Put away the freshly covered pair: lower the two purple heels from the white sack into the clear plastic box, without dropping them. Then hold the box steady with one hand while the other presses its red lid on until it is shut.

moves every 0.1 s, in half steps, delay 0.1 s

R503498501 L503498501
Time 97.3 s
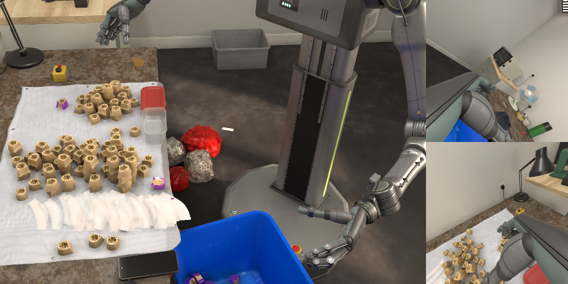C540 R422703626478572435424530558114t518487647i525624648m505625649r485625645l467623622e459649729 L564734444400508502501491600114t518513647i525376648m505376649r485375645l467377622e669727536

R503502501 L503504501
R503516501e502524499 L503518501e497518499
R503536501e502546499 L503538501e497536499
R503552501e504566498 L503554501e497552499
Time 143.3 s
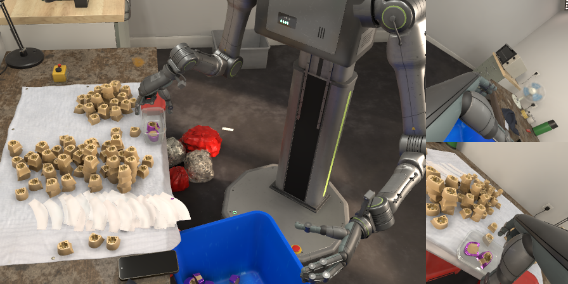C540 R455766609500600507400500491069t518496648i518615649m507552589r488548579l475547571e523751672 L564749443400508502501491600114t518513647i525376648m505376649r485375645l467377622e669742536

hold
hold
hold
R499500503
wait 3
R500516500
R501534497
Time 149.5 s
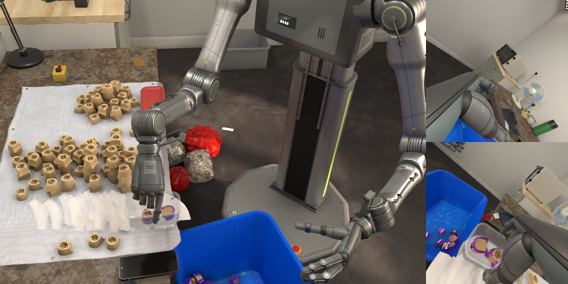C540 R465765489493600500512501401054t518507648i518605649m508554574r488550567l474549561e498724590 L564749443400508502501491600114t518513647i525376648m505376649r485375645l467377622e670742536

R501528460497496499500
R499514479
R499506494
R499500503498500501500
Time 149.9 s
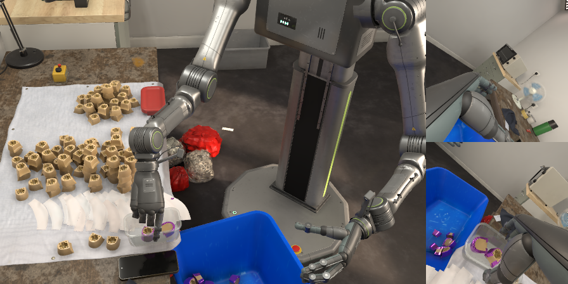C540 R465771480494600500515501401054t518507648i518605649m508554574r488550567l474549561e496717583 L564749443400508502501491600114t518513647i525376648m505376649r485375645l467377622e670742536

R500498504
hold
hold
Lr500502500
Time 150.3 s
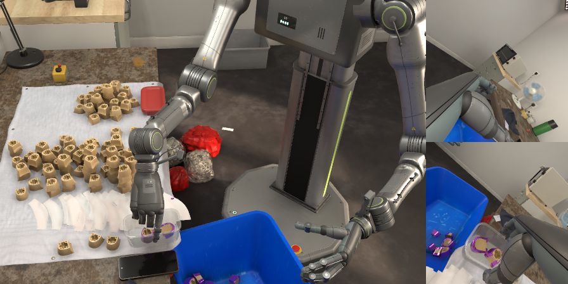C540 R465771480493600499515500401054t518507648i518605649m508554574r488550567l474549561e496717583 L564749443400508502501491600114t518513647i525376648m505376649r485375645l467377622e670742536

Li501500500m501500500r500523500l501509504
Li503500500m502500500r501561484l504542506
Lm502500500r503573448l508572483
Lm502500500r503549438l507564449
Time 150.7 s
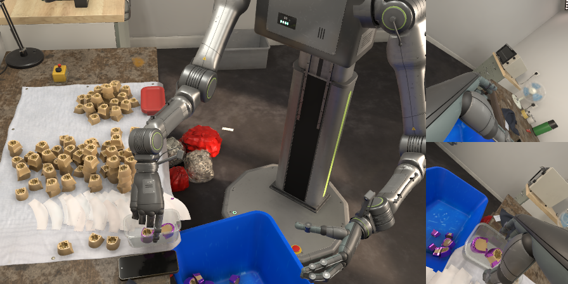C540 R465771480493600499515500401054t518507648i518605649m508554574r488550567l474549561e496717583 L564749443400508502501491600114t518513647i526376649m506376649r485403644l468392628e670742536

Lr502517457l504534448
Ll501505469
Lr500500497l500497491
R502498504 Lt500498501i500504501m500502500r500499495l500498494
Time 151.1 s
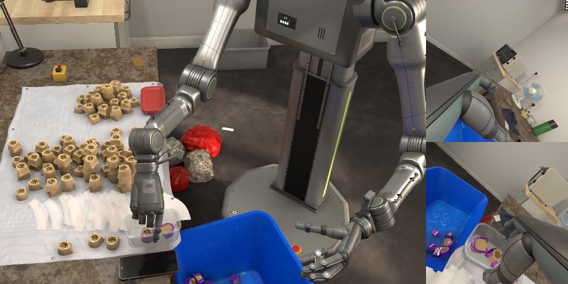C540 R465771480493600499515500401054t518507648i518605649m508554574r488550567l474549561e496717583 L564749443400508502501491600114t518513647i528376648m508376649r488453584l475455577e670742536

R502510504 L495496504494504496500t500495501i500506501m500505500
R502522504 L487496506489506492500
R500530504 L479496508481512487500t500496501i500501500m500501500
R499528503498500501500 L471496509475516481500t500492502i500503500m500503500r500500498l501500499
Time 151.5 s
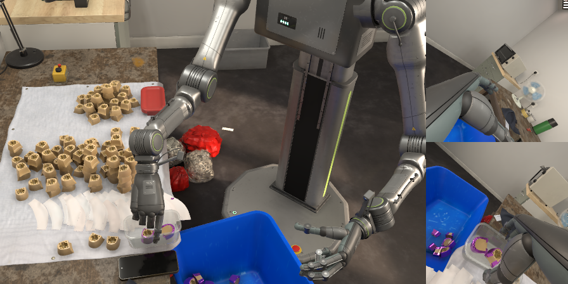C540 R465772480493600499515500401054t518507648i518605649m508554574r488550567l474549561e496717583 L564749443400509503502492600113t518510648i528381650m508379649r488452579l474453571e669742536

R499524503 L468496511469520477500t500501500i500501500m500501500r500500499l501500500
R500518504t501510500i500492501r500501499 L464496513466522474500t500500499m500502500
R502510504t500503500i500497500 L464496513466522474500t500497501i500503501m500504501l500500499
Rt500499500i501500500r500499500 L462496514466522474500t500503499i500499500m500501500r500500501l500500501
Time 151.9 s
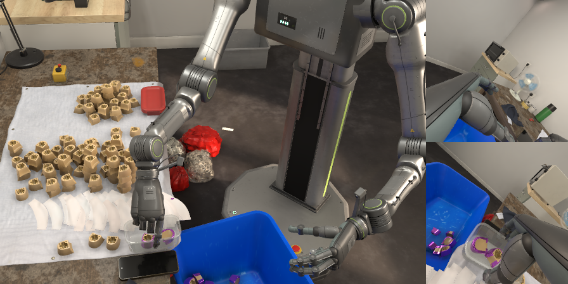C540 R465778480493600499515500401055t518507648i518605649m508554574r488551567l474549561e496717583 L558750445403523511513509599106t518506649i528383650m508381649r488452578l475453570e666741532

Ri501500500r500499500 L462496514466522474500t500501500
R500494504t500499500i500501500 L462496514466522474500t500493501i500502500m500503500r500500499l500500499
R500480504 L462496514465522472500t500483502i500507501m500508500r500500496l500500497
R500460504t500499500i499501500 L460496514464522475500t500501499i500499500m500499500r500499500l500501500
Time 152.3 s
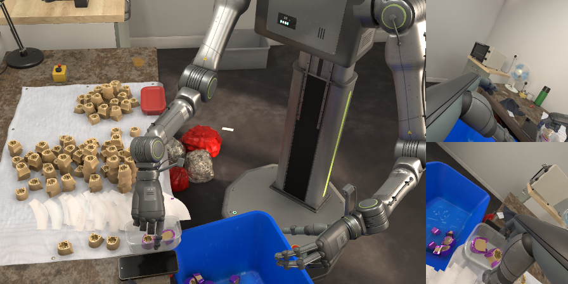C540 R465779480493600499515500401058t518505648i519607649m508554574r488550567l474549561e496717583 L552751447410540516528526592104t518505649i528384650m507383649r488452579l475453571e662741528

R499432512500502500500t500495500i500504500m500500501r500500501l500500501 L459498517464522475500i500496499r500500501l500500502
R499418525500504500500t500491500i500509500m500499506r500497503l500498504 L460498519465524477500
R497424555500508500500t500488500i500512500m500497509r500498507 L462500518466524479500r500500501
R496442584500512500500t500491500i500507500m500499510r500499505l501498507 L463500520466522481500
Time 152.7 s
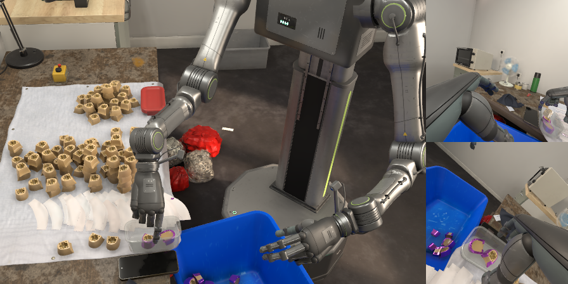C540 R465769482493600498514499401065t518499648i518613649m508553576r489549568l474549562e496719585 L546752450419557517545539580104t518505648i528383649m508383649r488452578l474453571e657740524

R492460610502516499500i500503500m500500507r500500504l501500504 L463504520465522483500
R492468623502520499500m500501505r500500502l500500504 L460502523465524483500
R492472632502524499500r500500502l500500502 L459506526464526484500
R494476636502528499500r500500502l500500502 L459506526465528486500
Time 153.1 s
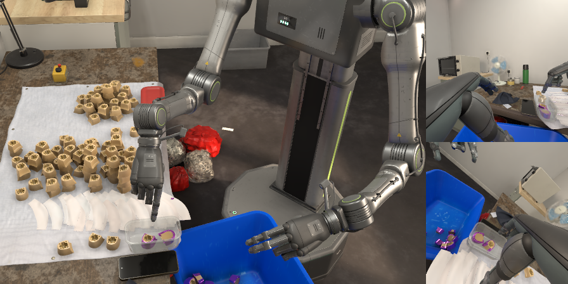C540 R464761497492600498505499400078t518490648i518621649m508552586r489548574l474547568e500730597 L540753453429568515560548564105t518506648i528383649m508382649r488452579l474453571e650740522

R494480636502532499500r500500502 L460508528463530487500
R494484636502538499500r500500503l501500501 L460510528464530489500
R495486635503542496500 L459510530464530489500
R496488637503544496500l501499501 L459510530464530489500
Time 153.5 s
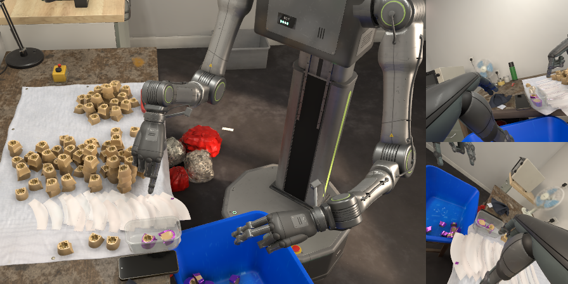C540 R463757520492600499487498401078t518490648i518621649m508552588r489548577l474547570e505740612 L533755457437577510573555541105t518506648i528383649m508382649r488452579l474453571e643740521

R496492637504546498500 L459512530464530489500
R492496637502546499500 L459512530464530489500
R490502638502546499500 L460512532464530490500
R487506637502544499500 L459512530463530491500
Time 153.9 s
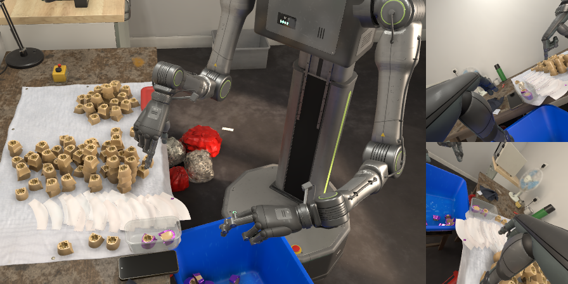C540 R463755543494600501461499408078t518490648i518621649m508552588r489548578l475546571e511747628 L526758462443582504582556515105t518506648i528383649m508382649r488452579l474453571e635740521

R487512637502542499500 L462514531463530493500
R485516636503542501500 L464514531464530495500
R484522634503540501500 L464514531465532497500
R481526633502540499500 L465516530465532497500
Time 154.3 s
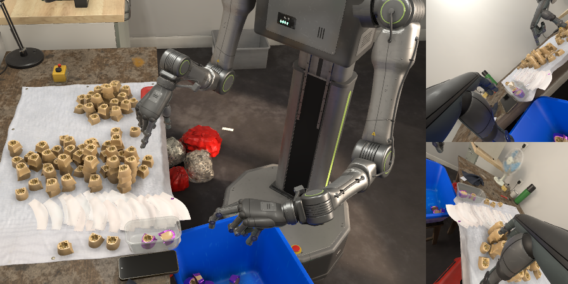C540 R461756564494600503441499419078t518490648i518621649m508552588r489548578l475546571e515751646 L520760466447585496584553491105t518506648i528383649m508382649r488452579l474453571e627740522

R481526633502538499500 L465518530466534498500
R481526633502538499500 L465516530465534501500
R481524633502536499500 L467518529466534503500
R481522633502536499500 L469518528466534503500
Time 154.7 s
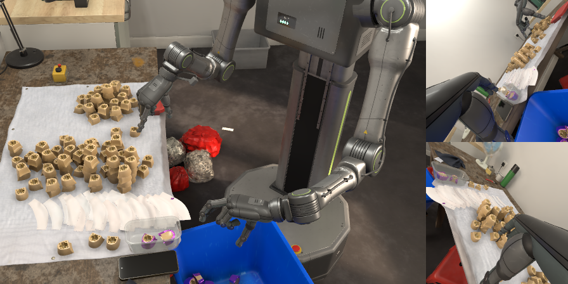C540 R457761589496600504422499437078t518490648i518621649m508552588r489548578l475546571e516751668 L513764471446583488579546460105t518506648i528383649m508382649r488452579l474453571e620740522

R483520632503534501500 L471518527467534505500
R483518632501532502500 L471518527469536504500
R486516633501530502500 L473520526469536504500
R486514633500528500500 L472520524469536504500
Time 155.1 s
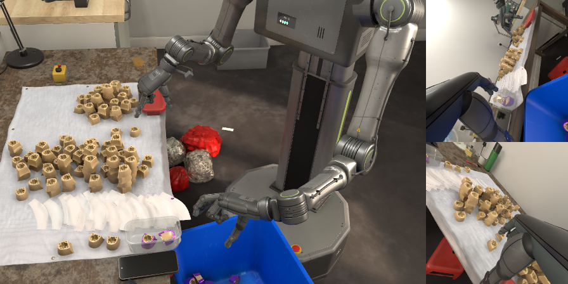C540 R454765612497600506411500455078t518491648i518621649m508552588r489548578l475546571e515745692 L507767476441579483568537436105t518506648i528383649m508382649r488452579l474453571e614739523

R486512633500526500500 L472520524468536506500
R486510633500526500500 L473520526468536506500
R487508632500526500500 L472520524468534506500
R487508632502524499500 L472520524469534506500
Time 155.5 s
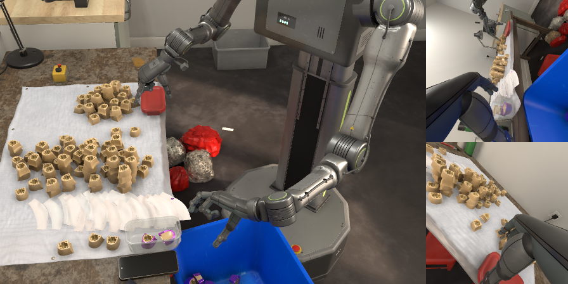C540 R452768635498600506405500470078t518491648i518621649m508552588r489548578l475546571e512730718 L502771480434573482550525417105t518506648i528383649m508382649r488452579l474453571e607737523

R489506622502522499500 L474518524471532505500
R489506607501520502500 L476514520473530504500
R493504583501516502500 L484512517479524503500
R495502560501512502500 L490510511486516502500
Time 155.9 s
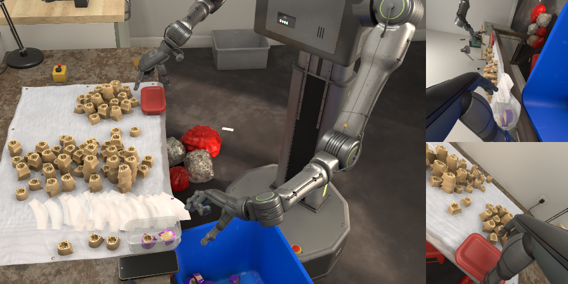C540 R450769655499600506402500482078t518491648i518621649m508552588r489548578l475546571e509710738 L497774484429568482534512407105t518506648i528383649m508382649r488452579l474453571e601735523

R499500536 L494504507492510502500
L499502503496504500500
hold
hold
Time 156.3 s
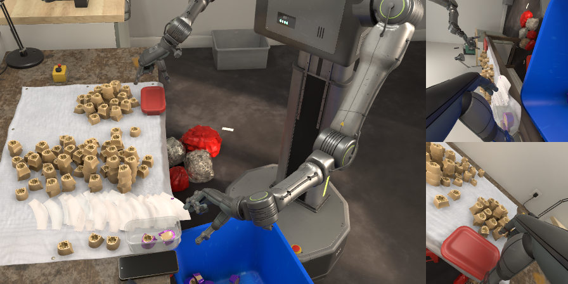C540 R449770665499600506401500489078t518491648i518621649m508552588r489548578l475546571e508702744 L495775486426565484525504403105t518506648i528383649m508382649r488452579l474453571e599734523

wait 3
R504496498 L504496500
hold
L504496500
hold
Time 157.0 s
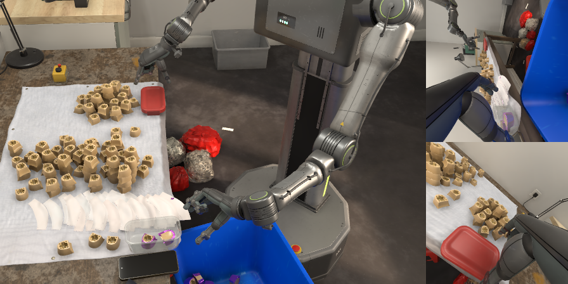C540 R449770665499600507401500489078t518491648i518621649m508552588r489548578l475546571e508702744 L495775486426566483525503403105t518506648i528383649m508382649r488452579l474453571e599734523

hold
R503512501 L503498501
R503528501
R505546502500502500500
R505556502
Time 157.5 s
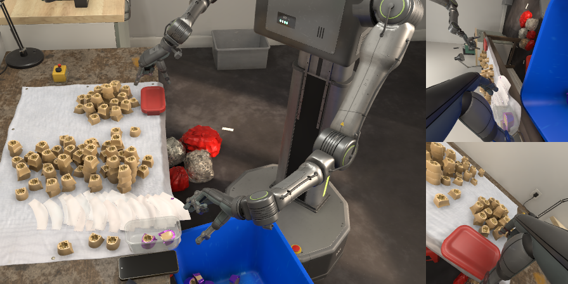C540 R449772665499600507401500489078t518491648i518621649m508552588r489548578l475546571e510704743 L495775486426566483525503403105t518506648i528383649m508382649r488452579l474453571e599734523

R504556500
R503550501
R503540501
R503530501500500500500
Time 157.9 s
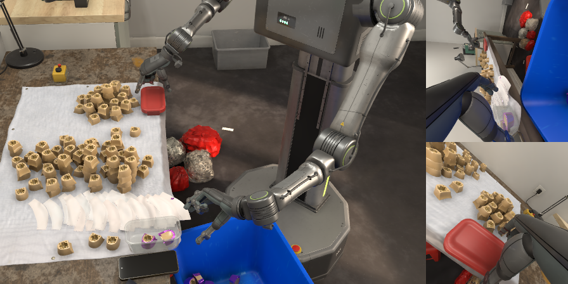C540 R449781665499600507401500489078t518491648i518621649m508552588r489548578l475546571e517712739 L495775486426566483525503403105t518506648i528383649m508382649r488452579l474453571e599734523

R503516501
R503506501
hold
Rt500501500i500498500
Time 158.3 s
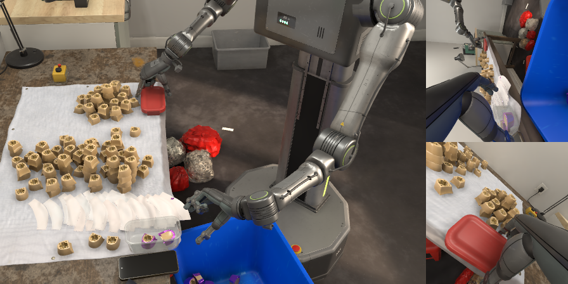C540 R449786665499600507401500489078t518491648i518621649m508552588r489548578l475546571e520715737 L495775486426566483525503403105t518506648i528383649m508382649r488452579l474453571e599734523

Rt500505500i500495500
Rt500508500i500492500
Rt500510500i500491500
Rt500510500i500495500
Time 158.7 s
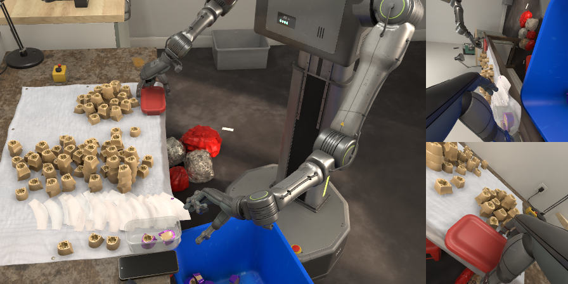C540 R449786665499600507401500489070t518496648i518615649m508552588r489548578l475546571e520715737 L495775486426566483525503403105t518506648i528383649m508382649r488452579l474453571e599734523

Rt500501500i500499500
Rt500504501i500494501r500500499l500500499
Rt500508501i500487501m500500496r500500497l500500497
Rt500514501i500485501r500500496l501500497
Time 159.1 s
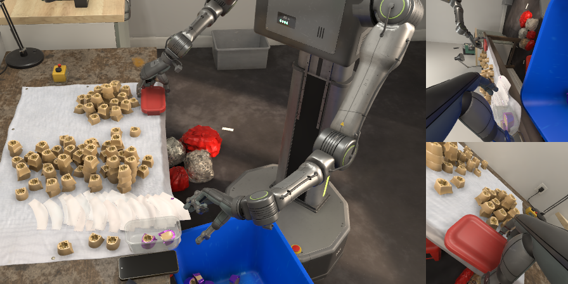C540 R449786665499600507401500489065t518499648i518612649m508552588r489548578l475546571e520715737 L495775486426566483525503403105t518506648i528383649m508382649r488452579l474453571e599734523

Rm500500496l501501497
R502496499t501515501i501486501m500500496r500500497l501501497
R504480498m500500496r500500497l501500497
R506458493m500500496r500500497l500500497
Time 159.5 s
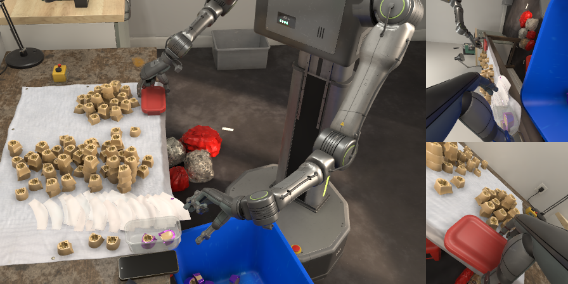C540 R449786665499600507401500489063t518500648i518610649m508552583r489548574l475547567e520715737 L495775486426566483525503403105t518506648i528383649m508382649r488452579l474453571e599734523

R508438479500496500500t500515501m500500496r499501497l500500497
R510430455500490500500r499501497
R510434422500480500500m500500497r500501497l500501497
R512442395500474500500
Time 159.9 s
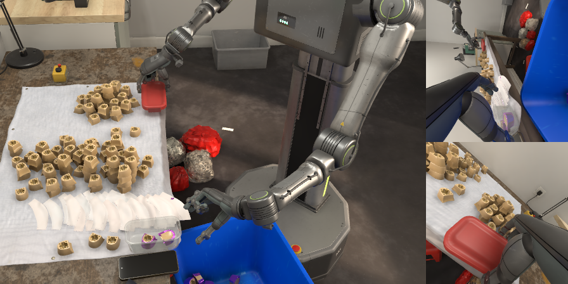C540 R450777662499600507401500487063t518500648i518610649m508552578r488548570l475547563e515712739 L495775486426566483525503403105t518506648i528383649m508382649r488452579l474453571e599734523

R512450377500470500500m500501498r500501498
R513452370500468500500r499502498l500501499
R513456370500466500500
R513456368500466500500
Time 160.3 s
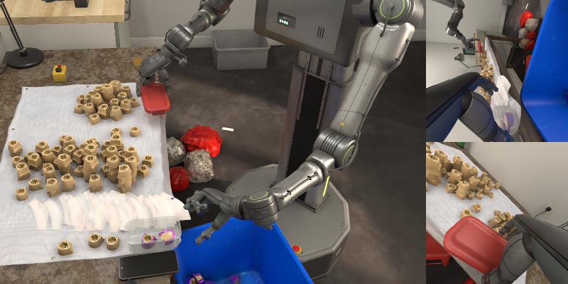C540 R451768642498600507404500471063t518500648i518610649m508553575r488549568l475548561e511724726 L495775486426566483525503403105t518506648i528383649m508382649r488452579l474453571e599734523

R513462368499466498500
R512464366499466498500
R512468366499464498500
R512470366500464500500
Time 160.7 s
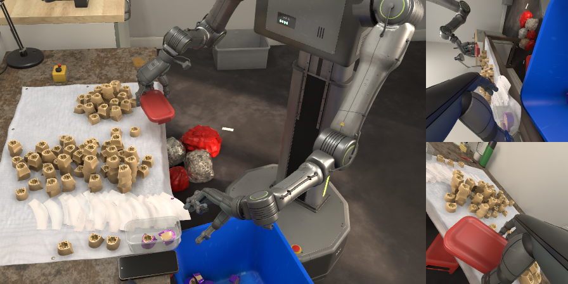C540 R453762619497600506412500452063t518500648i518610649m508553575r488550567l474549561e507738704 L495775486426566483525503403105t518506648i528383649m508382649r488452579l474453571e599734523

R514472365498464501500
R514472365498464501500
R514472365498464501500
R514474365500464500500
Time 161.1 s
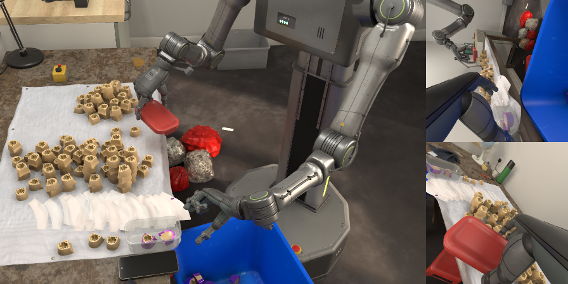C540 R454758599496600506423500437063t518500648i518610649m508553575r488550567l474549561e505746678 L495775486426566483525503403105t518506648i528383649m508382649r488452579l474453571e599734523

R512476366500462500500
R509478365497462499500
R505482365497462499500
R500486365498460501500
